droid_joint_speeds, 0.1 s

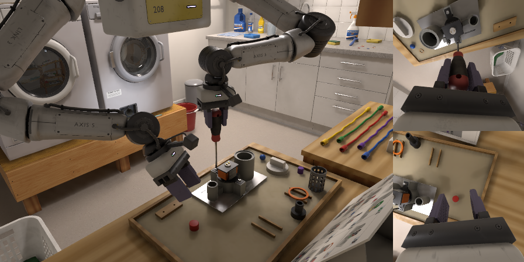R joints 6 56 -57 123 7 -49 -132, 348 -225 163, 55 25 -80, 42 -91 0, 46. L joints 62 13 -107 123 55 -87 -94, 249 -17 235, 0 0 -100, -48 -87 0, 33. Torso joints 748. Base. Camera 761 -579 570, -65 62 -43, 70 71 -4

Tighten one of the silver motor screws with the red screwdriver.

[0.00, 0.00, 0.00, 0.00, 0.00, 0.00, 0.00, 0.51, 0.36, -0.15, -0.36, 0.04, 0.13, 0.34, -1.65, 1.00, -0.001, 0.000, 0.000, 0.00]
